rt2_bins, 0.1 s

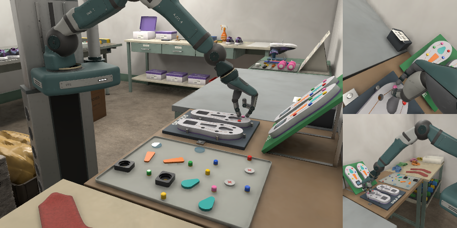R 577 445 46, 0 0 -100, 77 64 0, 6, tips 15 31 124, 16 60 125, 7 45 66. Camera 1171 -352 388, -74 58 -34, 62 79 0

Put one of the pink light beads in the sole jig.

0 128 128 130 128 128 128 230 128 128 128 128 128 128 128 128 128
